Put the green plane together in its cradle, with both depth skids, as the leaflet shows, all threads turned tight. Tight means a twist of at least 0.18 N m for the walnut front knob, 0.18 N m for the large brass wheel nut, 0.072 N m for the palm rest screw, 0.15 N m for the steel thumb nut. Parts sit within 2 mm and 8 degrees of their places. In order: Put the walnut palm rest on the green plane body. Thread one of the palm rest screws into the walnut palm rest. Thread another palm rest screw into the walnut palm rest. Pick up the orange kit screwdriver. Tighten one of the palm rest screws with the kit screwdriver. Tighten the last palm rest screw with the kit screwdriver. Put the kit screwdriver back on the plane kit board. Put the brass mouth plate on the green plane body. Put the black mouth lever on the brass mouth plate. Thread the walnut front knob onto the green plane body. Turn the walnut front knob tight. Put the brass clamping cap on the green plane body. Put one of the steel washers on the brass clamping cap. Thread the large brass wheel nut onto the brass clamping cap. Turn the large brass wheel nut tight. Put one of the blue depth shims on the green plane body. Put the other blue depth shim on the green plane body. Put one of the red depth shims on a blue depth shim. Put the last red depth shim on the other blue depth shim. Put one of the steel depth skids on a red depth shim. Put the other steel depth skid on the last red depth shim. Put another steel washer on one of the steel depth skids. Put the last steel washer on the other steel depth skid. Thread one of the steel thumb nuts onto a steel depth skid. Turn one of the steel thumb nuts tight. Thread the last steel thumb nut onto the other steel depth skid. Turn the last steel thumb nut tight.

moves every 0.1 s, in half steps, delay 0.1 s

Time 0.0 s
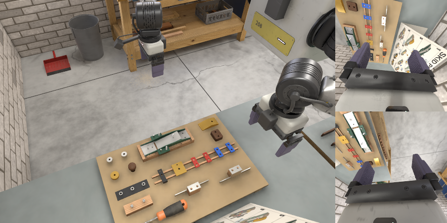C549 R489629417500600500459500591094e490593498 L566621338500600500541500409094e640587305

hold
R500494500 L500494500
R500482500e500482500 L500482500e500482500
R500466500e500466500 L500466500e500464500
R499454498e500454500 L500454500e500454500
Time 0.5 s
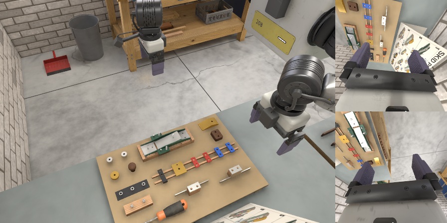C549 R489623417500600500459500591094e490589498 L566616338500600500541500409094e640583305

R500448500e500450500 L500448500e500454500
R500452500e500456500 L500452500e500456500
R500458500e500460500 L500458500e499460498
R500462500e500460500 L500460500e500460500
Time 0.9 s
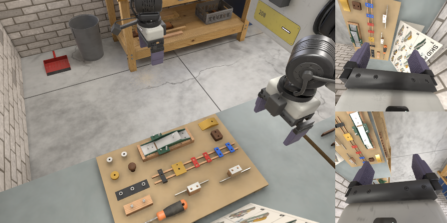C549 R489613417500600500459500591094e490580498 L566605338500600500541500409094e640573305

R500468500e500464500 L500468500e500464500
R500482500e501476502 L500482500e500474500
hold
hold
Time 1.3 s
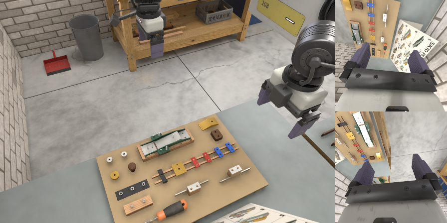C549 R489610417500600500459500591094e490574498 L566602338500600500541500409094e640568305

hold
hold
L491490517500512500500
L482478536500528500500
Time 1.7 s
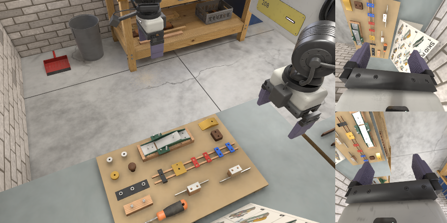C549 R489610417500600500459500591094e490574498 L565601340500600500535500406094e639568305

L471462557500548500500
L462452573500564500500
L458448583500570500500e404464510
L457446585500572500500e403456517
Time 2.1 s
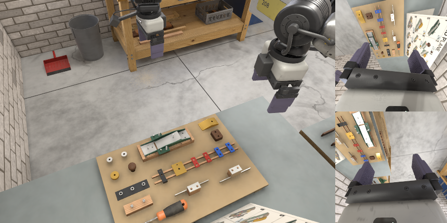C549 R489610417500600500459500591094e490574498 L558592354500600500495500400094e622562306

L457444585500572500500
L456446586502572499500
L456446586502572499500
L457446585500572500500
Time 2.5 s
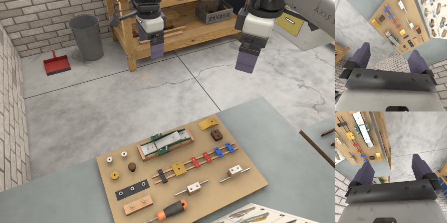C549 R489610417500600500459500591094e490575498 L548580373500600500443500418094e599554313

L458448583501572502500e418452550
L461452576501568502500e434446550
L470462559500554500500e448462542
L481476539500536500500e464480530
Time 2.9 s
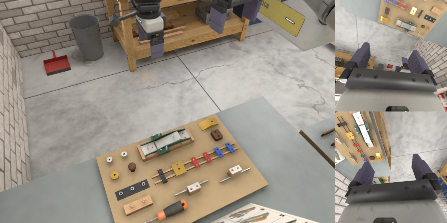C549 R489610417500600500459500591094e490574498 L540569390500600500410500457094e584544323

L491490519
L497496506501504502500
R500500500
hold
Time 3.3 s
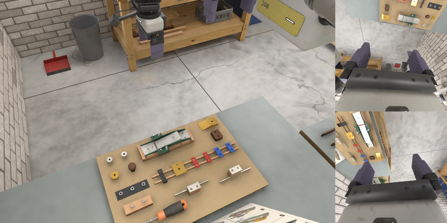C549 R489610417500600500459500591094e490575498 L539568392500600500408500461094e582543325

B500500501
B503500507
B508500519
B514500532
B520500545
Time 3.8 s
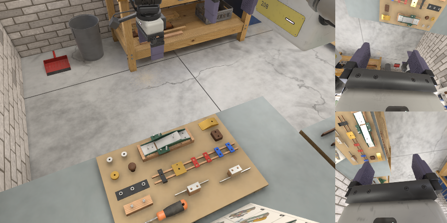C549 R489610411500600500456500590094e485575490 L540568388500600500409500457094e586543322

B525499556
B529497564
L499500498 B531495570
B533494574
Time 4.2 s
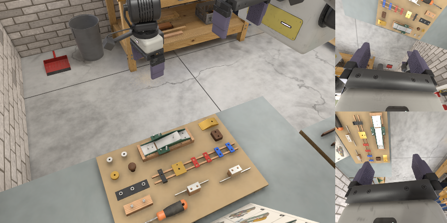C549 R488610385500600500441500581094e470575460 L542568371499600500418499442094e600543314

B533493575
B531491573
B528489569
B525489562
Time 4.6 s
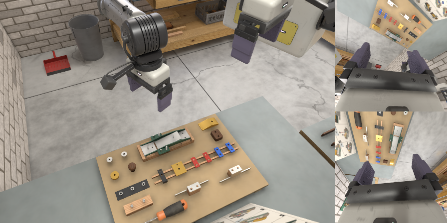C549 R493610352500600500423500563094e458575425 L549568351499600500435499424094e617543311

B521490553
B516491543
B511493530
B506496516
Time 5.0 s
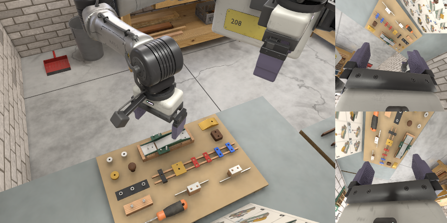C549 R499610336500600500415500552094e454575404 L554568343499600500446499416094e627543312

hold
hold
hold
hold
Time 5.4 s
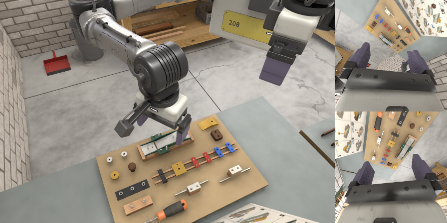C549 R500610335500600500414500552094e454575402 L555568343500600500447500415094e628543313

hold
R513516513500504502462
R528536528498508502500
R547560544498512504500
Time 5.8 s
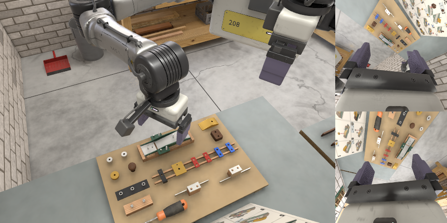C549 R502614338499600499416500554094e454577403 L555568343500600500447500415094e628543313

R558574556498518506500
R565582563495520508500
R567584565495520508500
R567586565496520506500
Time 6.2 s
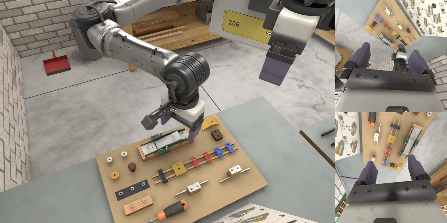C549 R516631351493600497425497566063e455587403 L555568343500600500447500415094e628543313

R565586565496520506500e523556490
R565584565496520506500e529556486
R567584563496520506500e535562485
R567584563496520506500e543570485
